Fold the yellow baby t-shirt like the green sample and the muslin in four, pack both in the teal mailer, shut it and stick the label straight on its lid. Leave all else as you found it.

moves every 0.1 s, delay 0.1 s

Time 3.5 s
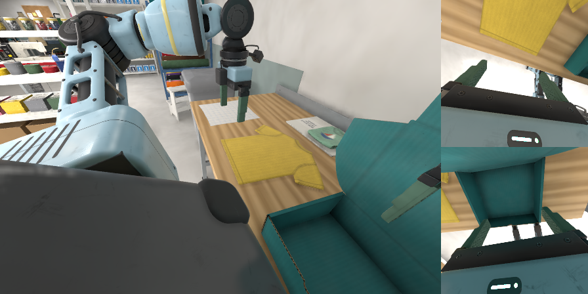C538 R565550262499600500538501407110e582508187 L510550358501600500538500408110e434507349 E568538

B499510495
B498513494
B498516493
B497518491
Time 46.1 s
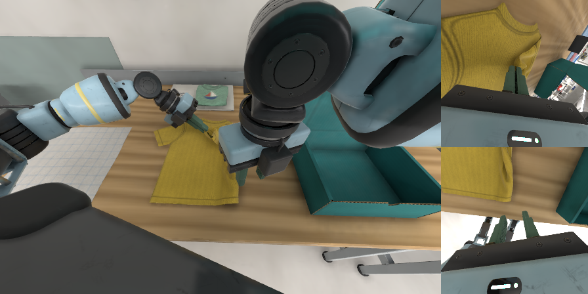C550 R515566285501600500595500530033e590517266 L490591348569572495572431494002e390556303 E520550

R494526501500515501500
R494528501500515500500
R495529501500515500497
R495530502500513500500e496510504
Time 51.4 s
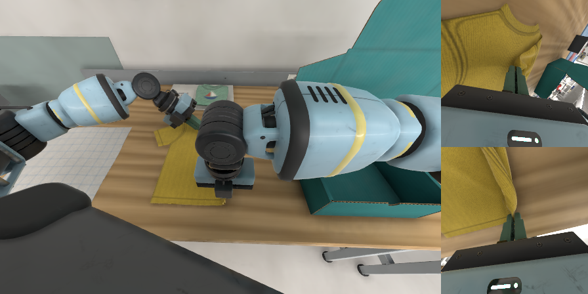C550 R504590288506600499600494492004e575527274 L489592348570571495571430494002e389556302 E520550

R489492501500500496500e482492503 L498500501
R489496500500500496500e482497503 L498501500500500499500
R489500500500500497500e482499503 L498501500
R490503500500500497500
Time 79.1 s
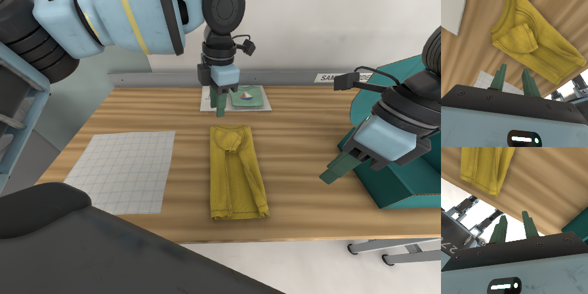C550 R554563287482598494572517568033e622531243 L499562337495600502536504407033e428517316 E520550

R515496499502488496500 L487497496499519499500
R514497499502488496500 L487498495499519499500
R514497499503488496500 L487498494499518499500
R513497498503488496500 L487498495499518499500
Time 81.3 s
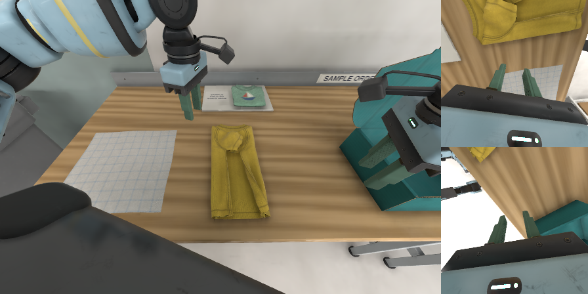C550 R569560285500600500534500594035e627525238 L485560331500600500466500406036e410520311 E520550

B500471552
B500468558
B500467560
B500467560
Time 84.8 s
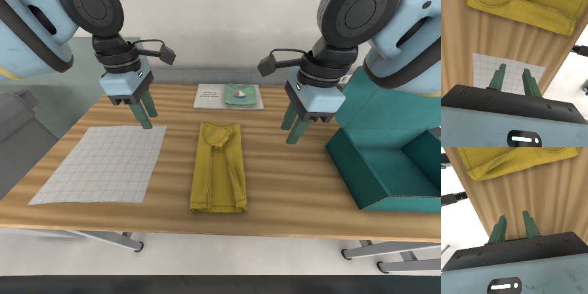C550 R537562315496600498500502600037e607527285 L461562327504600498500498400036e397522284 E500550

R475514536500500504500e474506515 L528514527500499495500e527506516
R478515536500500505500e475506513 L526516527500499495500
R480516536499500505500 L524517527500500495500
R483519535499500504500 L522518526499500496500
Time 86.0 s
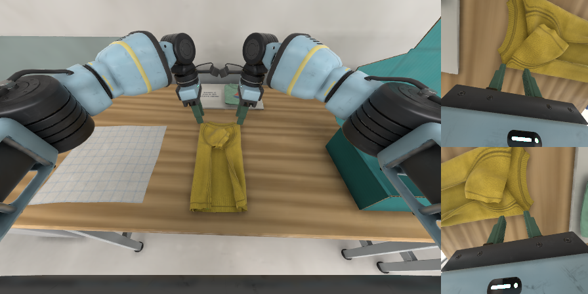C550 R517589358482598490500510599038e565541297 L486589359519598490500490401036e437539297 E500550

R498508509 L501509506500500500500
R500503505 L500503503
L500501501
hold
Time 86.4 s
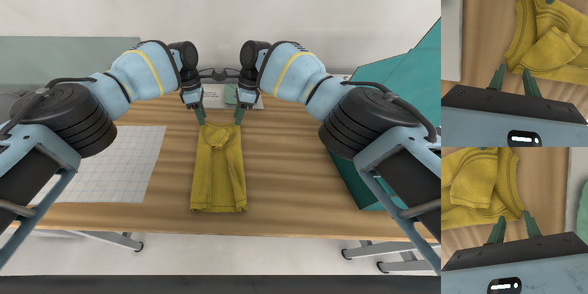C550 R516592361481598490500510599038e561542297 L486592361519598490500489401036e441540297 E500550

hold
R500502500 L500502500
R500504500500500501497 L500504501
R501507500 L500506501
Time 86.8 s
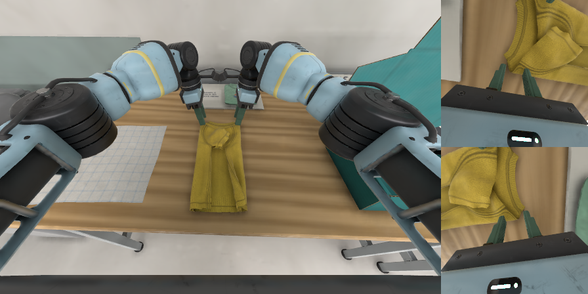C550 R516593361481598490500510599038e561542297 L486593361519598490500490401036e442541297 E500550

R502508500 L500507501
R501509500 L500507500
R500508500 L500507500
R499507500 L500506500
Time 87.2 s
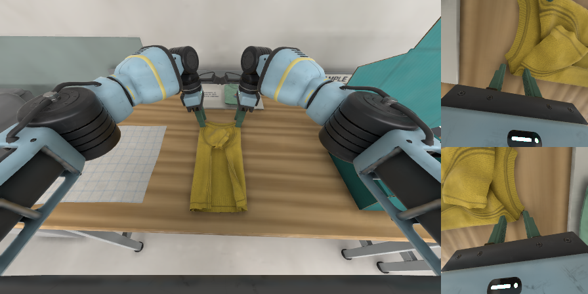C550 R517596361481598490500510599035e562544297 L486596361519598490500489401036e442542297 E500550

R500505500 L500505500
hold
hold
hold
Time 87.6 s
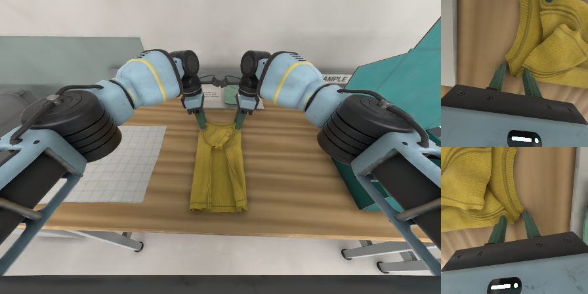C550 R517598361481598490500510599035e562545297 L486597361519598490500490401036e442543297 E500550

R500501500 L500501500
R500502500 L500502500
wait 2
R500502499500500499494 L500502500500500500493
R500502498500500499490 L500502499500500500488
R500502497499500500500 L500502498
R500501498499500500494 L500501498500500500495
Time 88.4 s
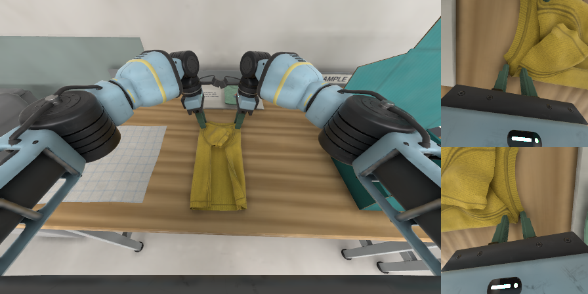C550 R517598361481598490500510599025e563545298 L486597361519598490500490401024e441543297 E500550

R499501498500500500500 L500501498
R499502499500500500495 L500501498500500500495
R500501499 L501501498e496497500
R500501498500500500495e505498500 L500502498500500500495
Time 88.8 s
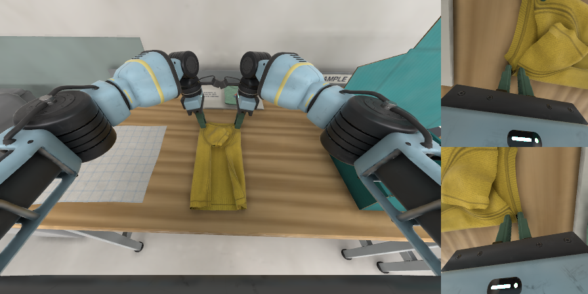C550 R517598360481598490500511599015e563545298 L486597360519598490500490401015e439542297 E500550

Re506497499 L500501498
R501502499500500500497 L500501498500500500496
R500501498 L500501498
R500501498 L500501498
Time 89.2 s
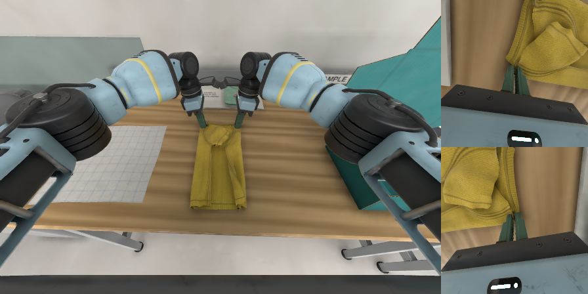C550 R517598359481598490500510599006e565545298 L486597359519598490500490400005e437542297 E500550

R501502498 L500501498
R501502498 L500501498
hold
hold
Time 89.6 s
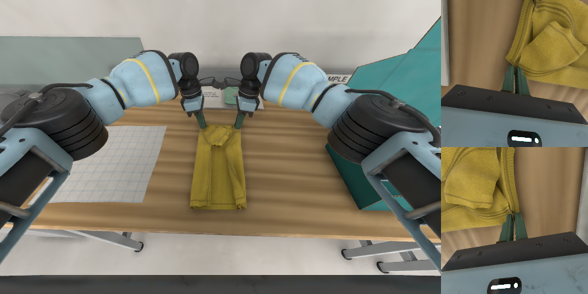C550 R517598358481598490500510599006e567545298 L486597359519598490500490400005e436542297 E500550

hold
R500500499500500500500 L500500499
R500499498 L500499498
R500497496501500500500 L500497496
R500494494502500500500 L500494493501500500500
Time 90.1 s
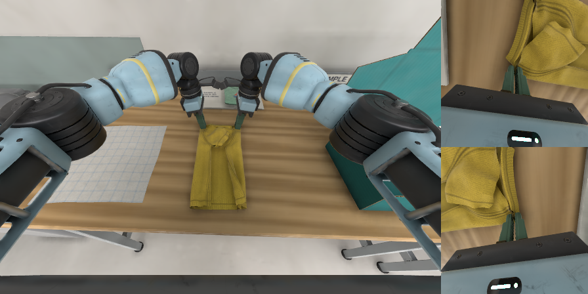C550 R517597357481598490500510600006e569545297 L486597357519598490500490400005e434542297 E500550

R501491491503500500500 L500491491502500500500
R500488489503500500500 L500489489503500500500
R500485488503500499500 L500486487503500500500
R500483486503500499500 L500484484503500501500
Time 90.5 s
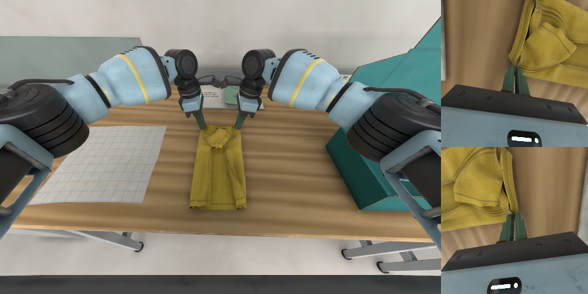C550 R517592353482598495500505600006e577543297 L486592353519598495500495400005e426539296 E500550

R500481483504500500500 L500482482504500501500
R500480481504500500500 L500480480504500500500
R500478481504500499500e518486496 L500478480504500500500e480483493
R499477480504500499500 L500478480504500500500e483482494
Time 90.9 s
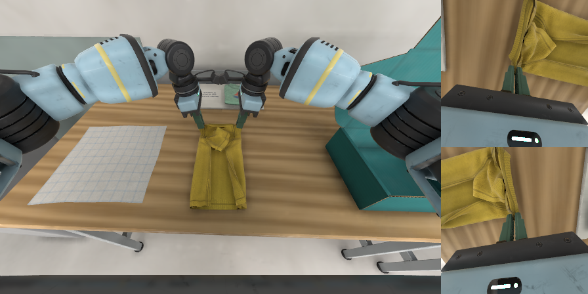C550 R517584345483598501500499600006e585538295 L486583345518598502500502400005e417533294 E500550

R500476479505500500500 L500477478504500501500e485484494
R500476478505500500500 L500476478504500501500
R500476478505500499500 L500476477504500501500
R500476478504499499500 L500476477505500500500
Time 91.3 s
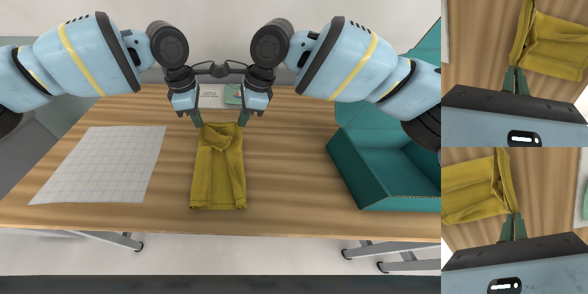C550 R517573336483598509500491600006e592533293 L486573335516598509501509400005e410527291 E500550

R500478477504500500500 L500479477505500500500
R500481477505500500500 L501482477504501501500
R500485478505500499500 L501485478504501501500
R500490479505500499500 L500489478505500501500
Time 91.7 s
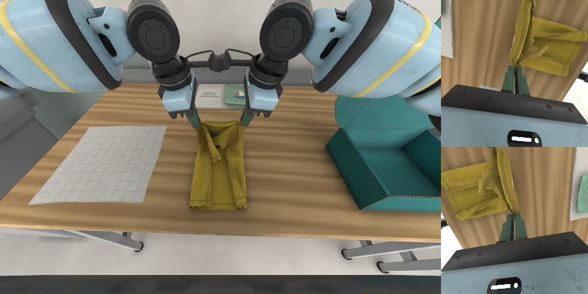C550 R517565326484597517500483599006e597528291 L486565326516597516500517401005e405522288 E500550

R499495480505500499500e507492496 L499495479505500501500e493490494
R499500480504500499500e507493496 L500501480504500501500
R500506481504500499500 L500506481504500501500
R500510482505500499500 L500510481505500501500
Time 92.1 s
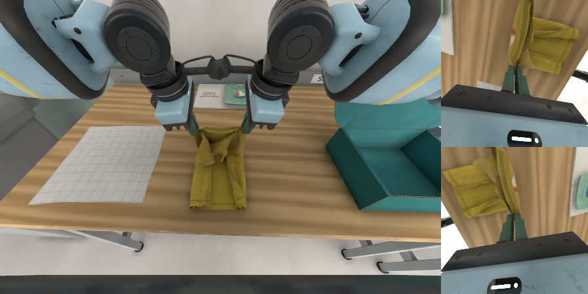C550 R517565317486596524500476597006e599526289 L486565317515596524500524403005e402519286 E500550

R500514482505500499500 L500514482505499501500
R500516483505500499500 L500516482504499501500
R499518483505500499500 L500518483504500501500
R499518483505500499500 L500519483505500501500
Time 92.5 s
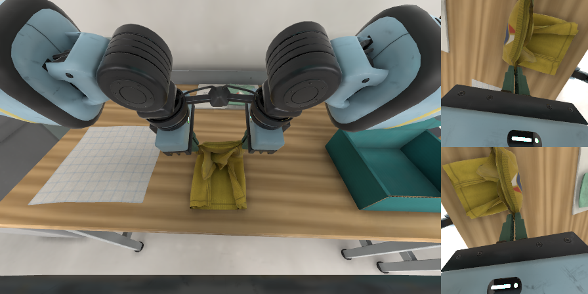C550 R517572310487594532500468595006e601528289 L486572309513594531500532405005e401521286 E500550

R500518483504500499500 L500519483505500502500
R500518483504501499500 L500518482504500502500
R500518483504501499500 L500518483503499501500
R499518483504500499500e495504503 L499518483503499501500e506502503
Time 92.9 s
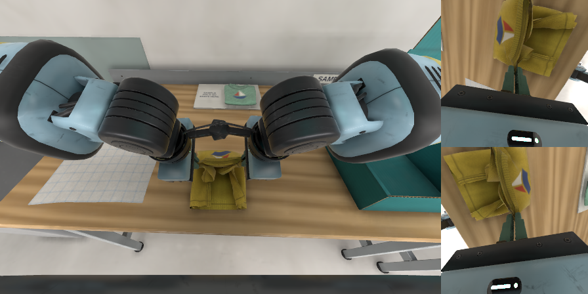C550 R517580302489592538500462592006e600532290 L486580302511592538501538407005e402523287 E500550

R500516484503500499500 L499516483504500501500e507501503
R500514485503500499500 L500514484504500501500
R500512487503501499500 L500513487503500501500
R500511489503501499500 L500511489502500501500
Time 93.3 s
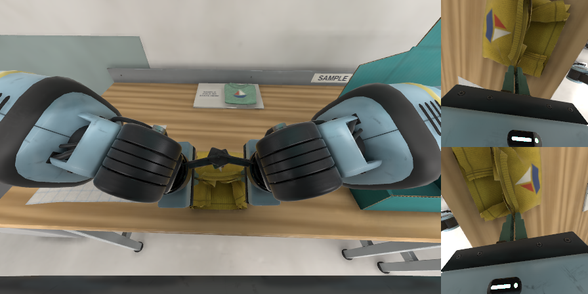C550 R517585295491590543500457590006e597533291 L486585295510590543500543410005e406523289 E500550

R500509491 L499509491502500501500
R500507493501500500500 L500506493
R500504495 L500504495
R500503497 L500503497500499501500
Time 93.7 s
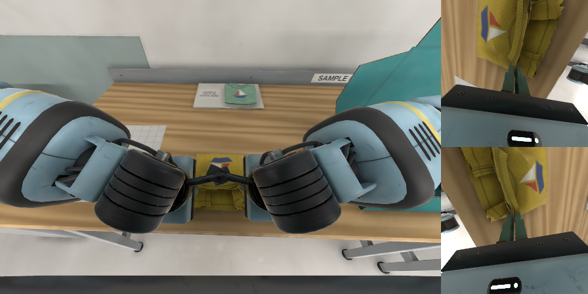C550 R517588292491589545500455589006e595534292 L486588292509589545500545411005e408525290 E500550

hold
L500501500500500500500
hold
hold
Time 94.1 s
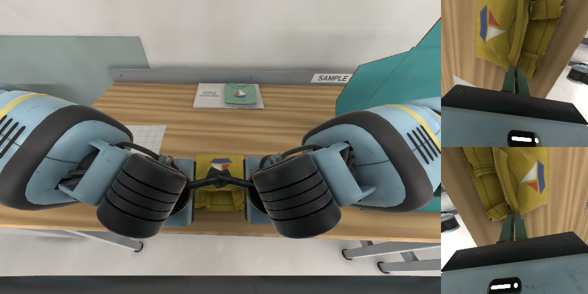C550 R517588292491589545500455589006e595535292 L486588292509589545500545411005e408525290 E500550

R500500500501500500500
hold
hold
hold
